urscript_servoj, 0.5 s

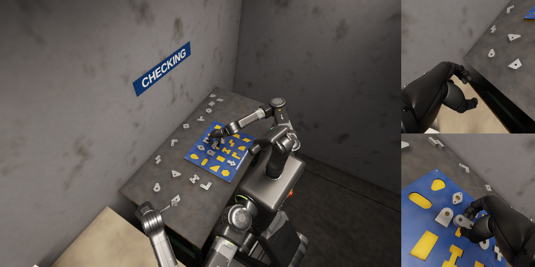R joints 85 57 -97 125 46 -64 68, 436 -182 924, 0 0 -100, 98 20 0, 20, tips 15 28 124, 24 63 125, 7 63 125, -10 43 56, -22 42 51. L joints 115 105 -95 126 88 -72 13, 331 419 1067, 0 0 -100, -98 18 0, 44, tips 15 -17 124, 24 -76 125, 7 -76 125, -10 -40 66, -21 -39 59. Torso joints 312. Base. Camera -86 518 2050, 44 -48 -76, -75 -66 -3
servoj([1.4826, 1.0015, -1.6987, 2.1783, 0.7944, -1.1124, 1.1798]) # right
rq_move(201) # right
set_thumb([0.015, 0.028, 0.124]) # right
set_index([0.024, 0.063, 0.125]) # right
set_middle([0.007, 0.063, 0.125]) # right
set_ring([-0.010, 0.043, 0.056]) # right
set_little([-0.022, 0.042, 0.051]) # right
servoj([2.0122, 1.8269, -1.6510, 2.2043, 1.5424, -1.2598, 0.2198]) # left
rq_move(139) # left
set_thumb([0.015, -0.017, 0.124]) # left
set_index([0.024, -0.076, 0.125]) # left
set_middle([0.007, -0.076, 0.125]) # left
set_ring([-0.010, -0.040, 0.066]) # left
set_little([-0.021, -0.039, 0.059]) # left
set_torso([0.312])
set_base([0.000, 0.000, 0.0000])

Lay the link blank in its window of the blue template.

servoj([1.4224, 0.6107, -1.6964, 2.1199, 0.6848, -1.3620, 1.4863]) # right
rq_move(241) # right
set_thumb([0.018, 0.053, 0.115]) # right
set_index([0.022, 0.052, 0.121]) # right
set_middle([0.006, 0.052, 0.120]) # right
set_little([-0.021, 0.042, 0.051]) # right
servoj([2.0130, 1.8267, -1.6497, 2.2055, 1.5432, -1.2610, 0.2213]) # left
rq_move(140) # left
set_base([0.000, 0.000, 0.0001])
